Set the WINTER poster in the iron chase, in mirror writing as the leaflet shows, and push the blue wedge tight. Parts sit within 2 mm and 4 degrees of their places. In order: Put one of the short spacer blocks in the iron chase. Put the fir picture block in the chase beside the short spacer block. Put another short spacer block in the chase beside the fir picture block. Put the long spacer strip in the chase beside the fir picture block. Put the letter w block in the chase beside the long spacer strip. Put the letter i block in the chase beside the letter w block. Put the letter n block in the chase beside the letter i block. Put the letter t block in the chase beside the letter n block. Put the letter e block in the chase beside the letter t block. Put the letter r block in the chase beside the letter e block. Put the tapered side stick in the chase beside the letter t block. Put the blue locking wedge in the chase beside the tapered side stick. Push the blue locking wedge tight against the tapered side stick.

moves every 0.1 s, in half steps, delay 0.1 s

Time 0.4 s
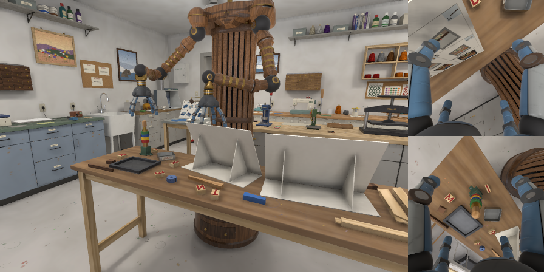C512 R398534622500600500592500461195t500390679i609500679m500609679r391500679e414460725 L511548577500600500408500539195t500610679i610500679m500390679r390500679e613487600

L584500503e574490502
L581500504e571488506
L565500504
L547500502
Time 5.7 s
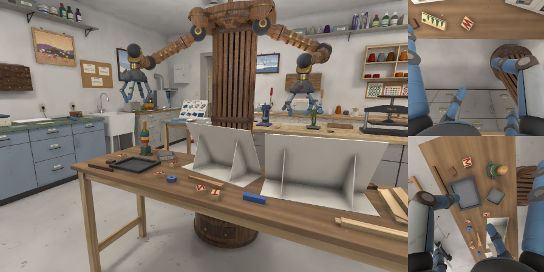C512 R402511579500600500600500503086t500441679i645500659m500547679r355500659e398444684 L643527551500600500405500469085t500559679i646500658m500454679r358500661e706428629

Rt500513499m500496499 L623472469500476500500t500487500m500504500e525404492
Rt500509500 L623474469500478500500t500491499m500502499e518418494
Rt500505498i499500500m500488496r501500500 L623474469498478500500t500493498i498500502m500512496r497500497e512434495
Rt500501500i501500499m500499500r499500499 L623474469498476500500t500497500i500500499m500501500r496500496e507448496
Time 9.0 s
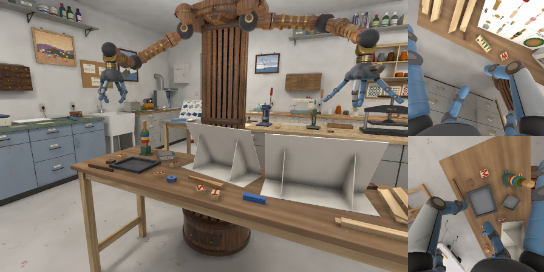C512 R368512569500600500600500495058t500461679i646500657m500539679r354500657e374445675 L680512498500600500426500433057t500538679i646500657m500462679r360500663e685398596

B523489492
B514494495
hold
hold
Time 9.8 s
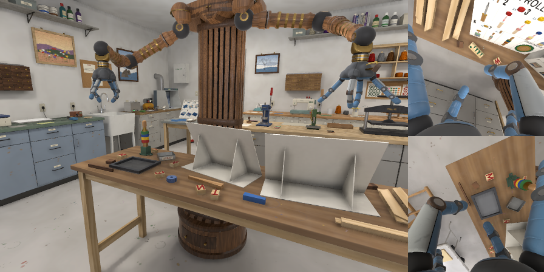C512 R360511568499600500600501493058t500461679i646500657m500539679r354500657e365445672 L671512490499600500425500434057t500538679i646500657m500462679r360500663e674398586

hold
R499498504
hold
hold
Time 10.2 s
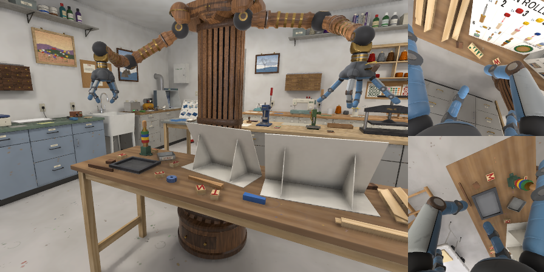C512 R359511567500600500600500493058t500461679i646500657m500539679r354500657e365445672 L669512489500600500425500434057t500538679i646500657m500462679r360500663e674398585

R501500504 L499500504
R500508502e500506494 L498504501e498508493
R498516501e500516494 L498512501e498516493
R497524503e499524496 L498522501e499526496
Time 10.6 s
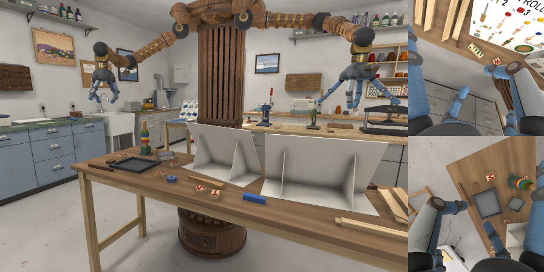C512 R359512567499600500600501493058t500461679i646500657m500539679r354500657e365445672 L670513490500600500425500434057t500538679i646500657m500462679r360500663e674399585

R497532503e499532496 L497530503e499534496
R499540504e501540496 L499538504e499542496
R501546504e501544496 L501544504e497548495
R501550504e501546496 L501548504e497550495
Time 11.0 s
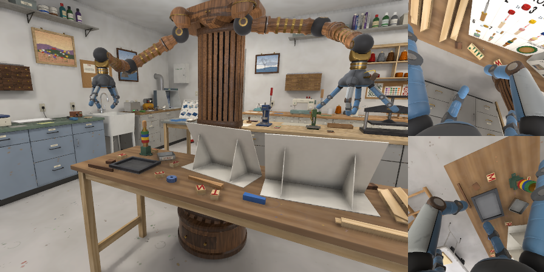C512 R359521567500600500600500493058t500461679i646500657m500539679r354500657e365452672 L670521490500600500425500434057t500538679i646500657m500462679r360500663e674406585

R500548502e501546494 L499546504e497548495
R498542501e501542494 L500540502e499544496
R497538503e499538496 L500536502e499542496
R499540504e499540496 L499538504e499542496
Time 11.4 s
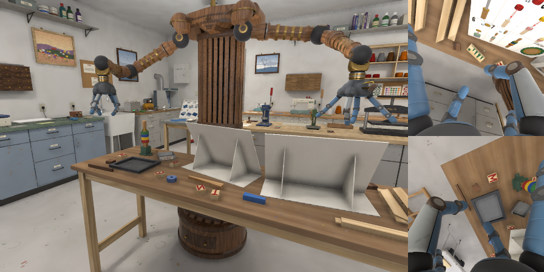C512 R359530567500600500600500493058t500461679i646500657m500539679r354500657e365462672 L670531490500600500425500434057t500538679i646500657m500462679r360500663e673416585

R501542504e501542496 L499540504e499544496
R501538502e501540496 L500536502e499540496
R500536502e499538496 L500534502e499538496
R499538504e499540496 L499538504e499542496
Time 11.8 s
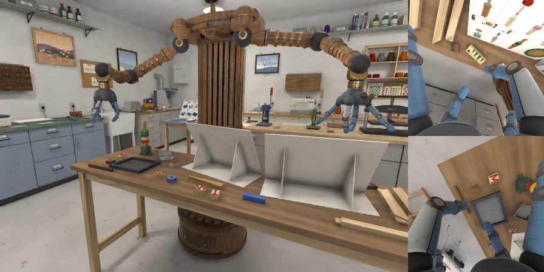C512 R359539567500600500600500493058t500461679i646500657m500539679r354500657e365471672 L670540490500600500425500434057t500538679i646500657m500462679r360500663e673426585

R499542504e501542496 L499542504e499544496
R499540504e499540496 L499538504e499542496
R500540502e499540496 L500538502e499542496
R500542502e499542496 L500538502e499544496
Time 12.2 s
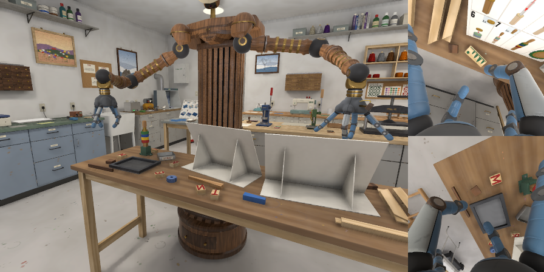C512 R359549567500600500600500493058t500461679i646500657m500539679r354500657e365480672 L670550490500600500425500434057t500538679i646500657m500462679r360500663e673435585

R500542502e501542496 L499540504e499544496
R499536504e499540496 L499536504e499540498
R499538504e499540496 L500538502e499542496
R499542504e501542496 L500540502e499544496
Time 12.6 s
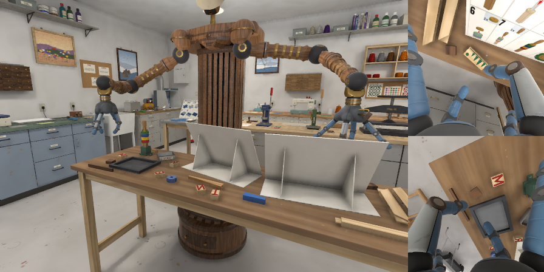C512 R359557567500600500600500493058t500461679i646500657m500539679r354500657e365490672 L670558490500600500425500434057t500538679i646500657m500462679r360500663e673444585

R500540502e501540496 L499538504e499542496
R500538502e499538496 L499534504e499540496
R499538504e499540496 L500536502e499540496
R499540504e499542496 L500538502e499542496
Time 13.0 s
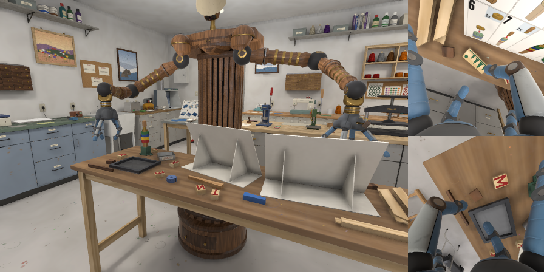C512 R359567567500600500600500493058t500461679i646500657m500539679r354500657e365498672 L670568490500600500425500434057t500538679i646500657m500462679r360500663e673453585

R500538502e499540496 L500536502e499542498
R500532502e497536495 L499530504e500536498
R499522504e497528495 L499520504e500528498
R499514504e499518496 L499512504
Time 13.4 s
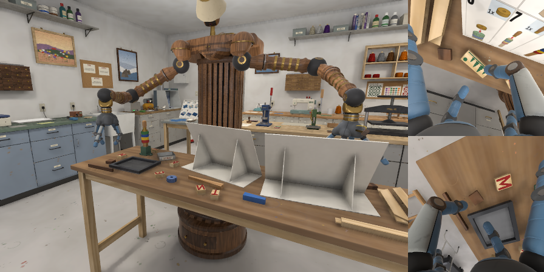C512 R359575567500600500600500493058t500461679i646500657m500539679r354500657e365507672 L670576490500600500425500434057t500538679i646500657m500462679r360500663e674461585

hold
hold
R500504502
R500522502
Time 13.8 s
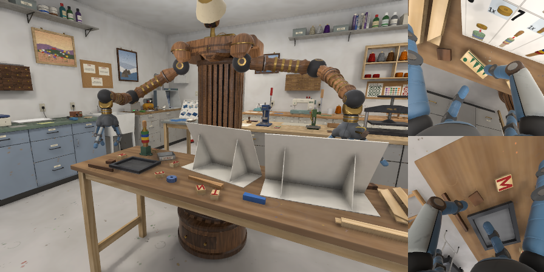C512 R359576567500600500600500493058t500461679i646500657m500539679r354500657e365510672 L670577490500600500425500434057t500538679i646500657m500462679r360500663e674463585

R497540503
R497546503
R497540503
R499522504
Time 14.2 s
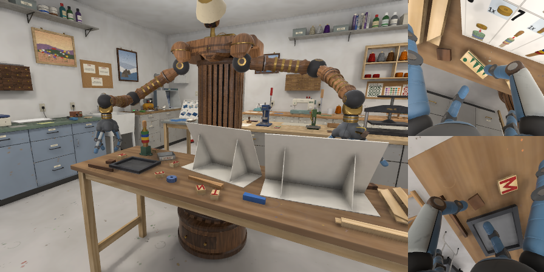C512 R359585567500600500600500493058t500461679i646500657m500539679r354500657e367512672 L670577490500600500425500434057t500538679i646500657m500462679r360500663e674464585

R499506504
hold
L500498502
hold
hold
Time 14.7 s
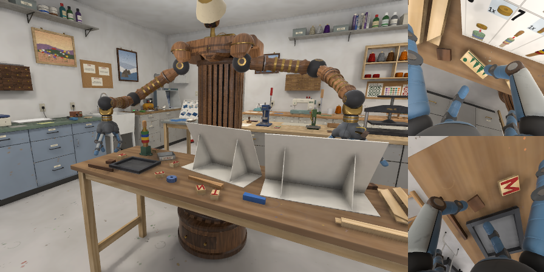C512 R359586568500600500600500493058t500461679i646500657m500539679r354500657e367514672 L670577490500600500425500434057t500538679i646500657m500462679r360500663e674464585

hold
hold
R498500501
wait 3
R501522502t500502499i499500501m500497499r501500501
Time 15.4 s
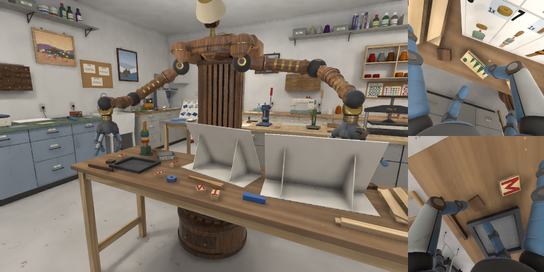C512 R358586567500600500600500493058t500461679i646500657m500539679r354500657e367514672 L670577490500600500425500434057t500538679i646500657m500462679r360500663e674464585

R503546503500500498500t500503499i495500504m500495498r505500504
R503556505t500501500i499500500m500498499r501500500
R499556504t500502500i496500503m500497499r504500503
R500550502t500499501i503500497m500502501r497500497
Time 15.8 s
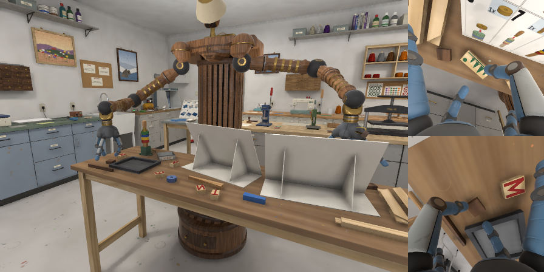C512 R359595568501600501600499493052t500463678i643500660m500535678r357500660e369517671 L670577490500600500425500434057t500538679i646500657m500462679r360500663e674464585

R501540502i503500498r497500498
R501522502
hold
hold
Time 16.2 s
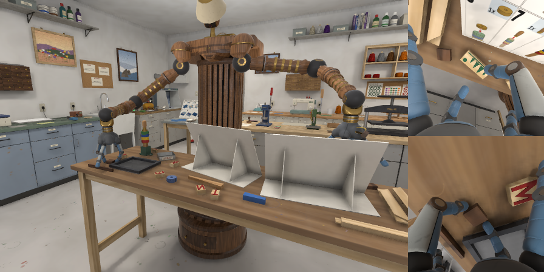C512 R359604568501600501600499493054t500463679i646500657m500537678r354500657e372520670 L670577490500600500425500434057t500538679i646500657m500462679r360500663e674464585

Rt500503500m500498500
Rt500508500m500493500
Rt500502500m500498500
Rt500503499i497500503m500495499r503500503
